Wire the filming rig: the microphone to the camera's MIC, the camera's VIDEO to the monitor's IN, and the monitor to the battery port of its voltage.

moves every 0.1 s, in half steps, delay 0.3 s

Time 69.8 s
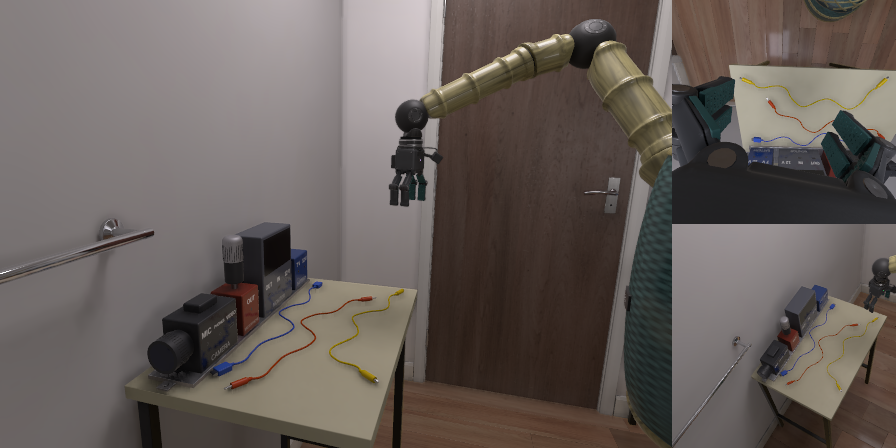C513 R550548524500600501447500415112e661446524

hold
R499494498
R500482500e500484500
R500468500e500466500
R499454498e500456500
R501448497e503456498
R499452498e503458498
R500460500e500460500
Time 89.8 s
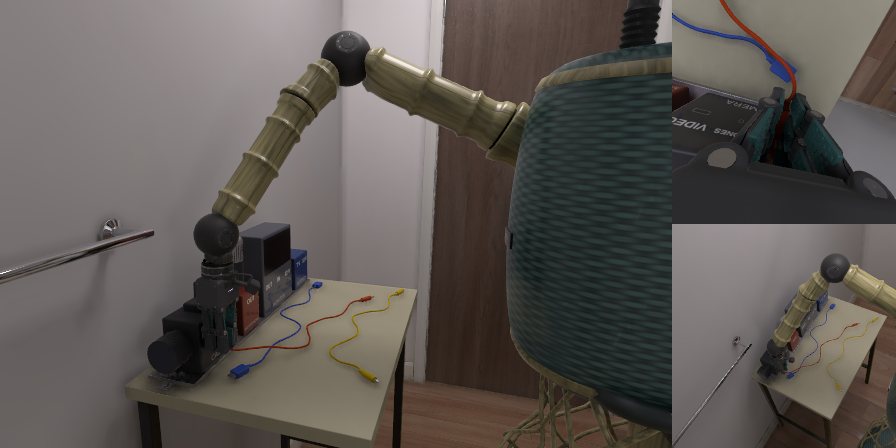C513 R438610442496600501471500404012e504462488

hold
hold
R503498497502498500516
R502498500
R502498500500500500500
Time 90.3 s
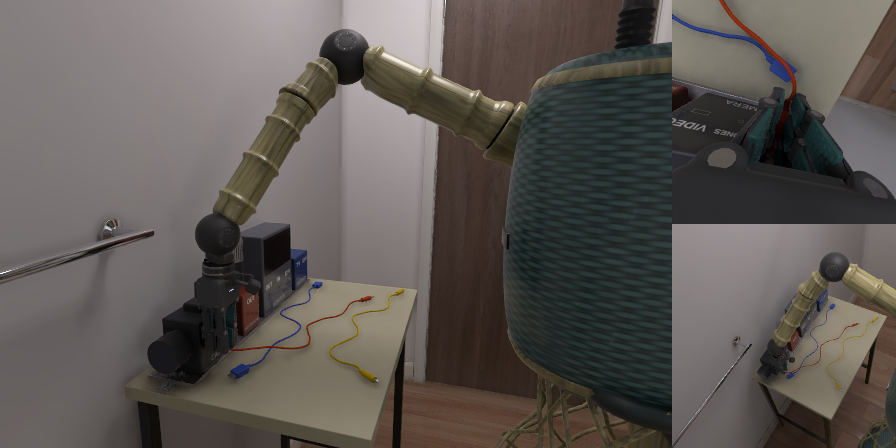C513 R438610442496600501471499404012e505461488

R504496501
R517482504
R536468512500502500536
R558466535500510500500e535450524
R572474558500522500500e541446531
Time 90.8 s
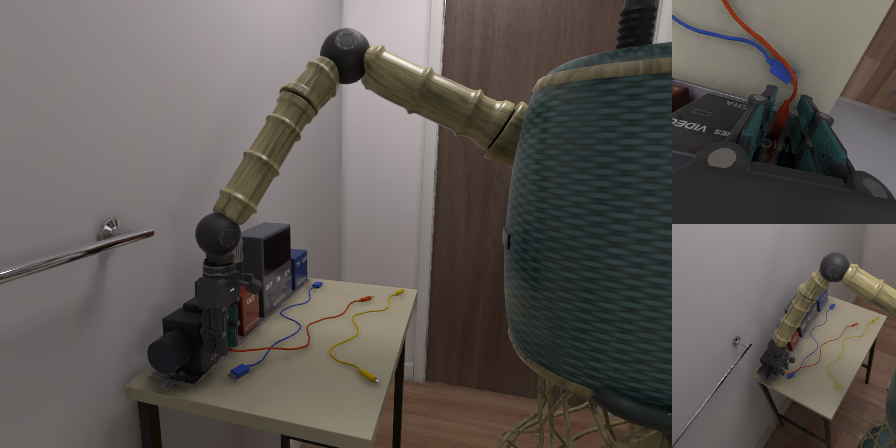C513 R440609442496600501472500404028e506459488

R567488572500538498500
R560500578500552498500
R556506575500556498500
R555506573501556498500e523470501
R556506577501558498500e521474501
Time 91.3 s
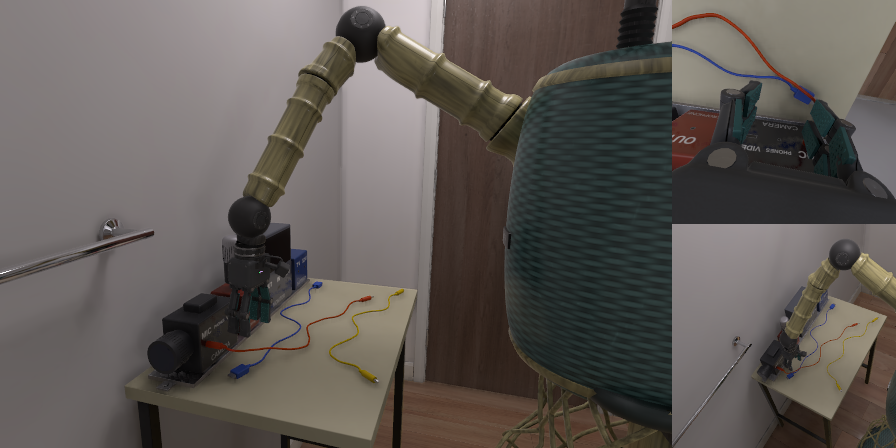C513 R456603456496600501451499413064e516445492

R556506579502558500500e519476502
R554506575502556500500e517480504
R554506575501556498500e516484506
R556506575500558498500
R554506577500558500500
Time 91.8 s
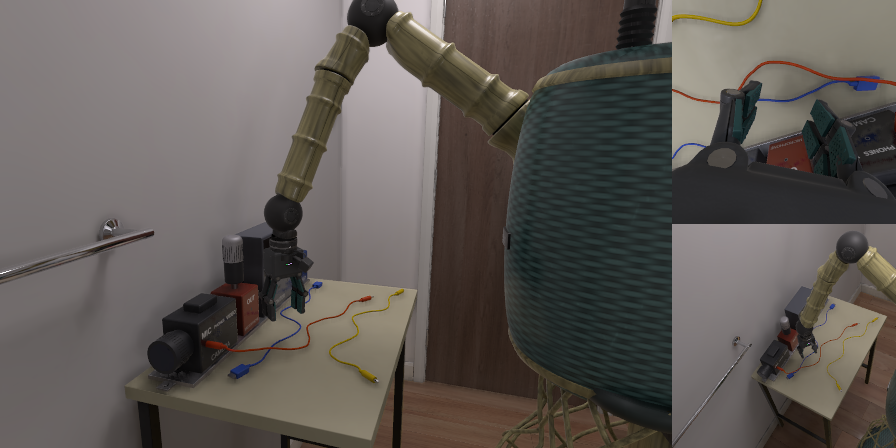C513 R470604475497600503415499447064e521439493

R554506577502556500500
R556506575501556498500
R556506575501556498500
R556506575500556500500
R554506577500558500500e521500544
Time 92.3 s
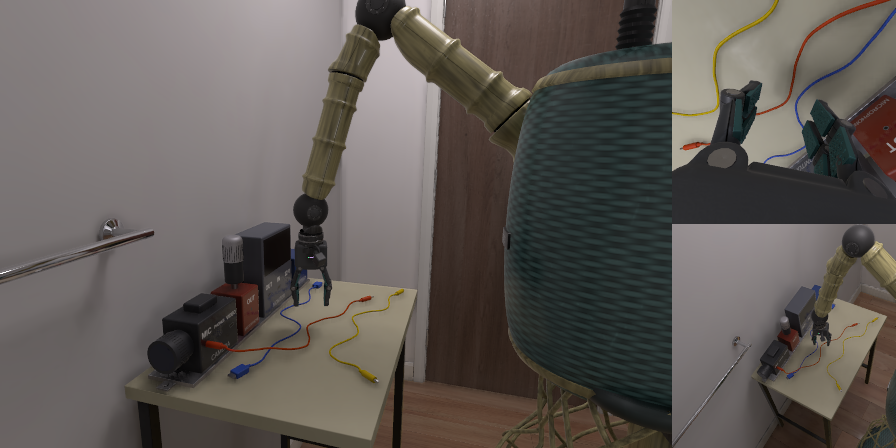C513 R487606499500600503400500505064e526435498

R554506575501556498500e521502544
R556508575501556498500
R556512575502556500500
R556520575502548500500
R555528573500536500500
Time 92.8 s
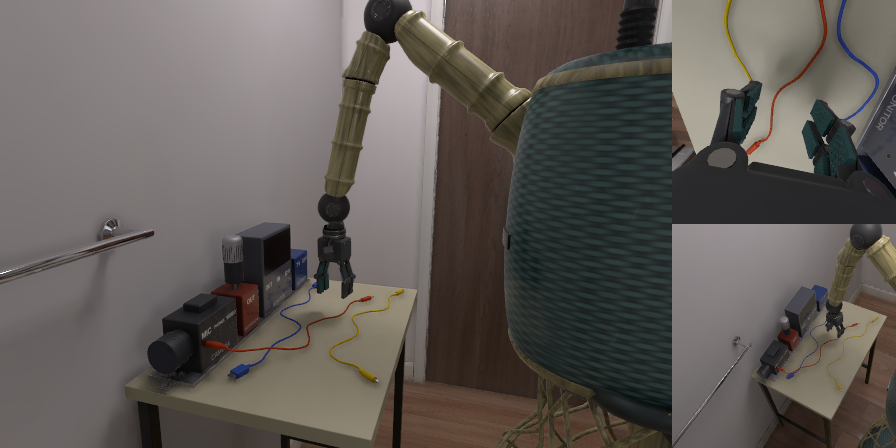C513 R502608520502600502417500556064e532435511

R545530559500520500500
R533524541
R515512519
hold
hold
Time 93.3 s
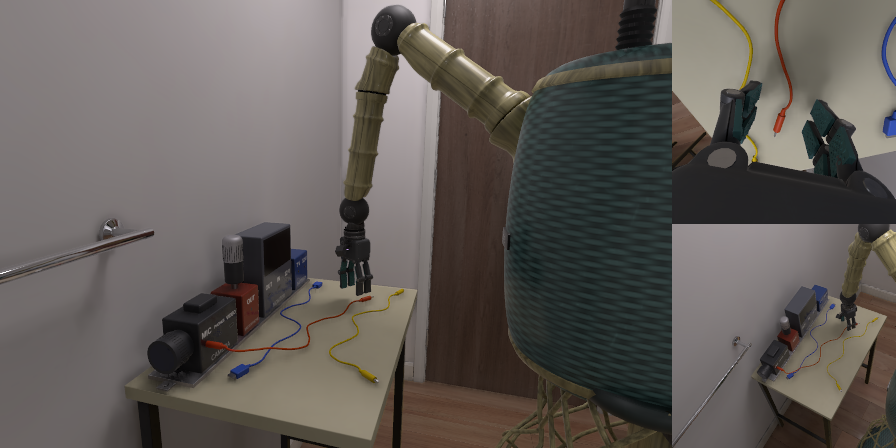C513 R516615539502600501441501581064e537441525

R501500498
R502504501502500500466
R507518504
R510532506
R510538506
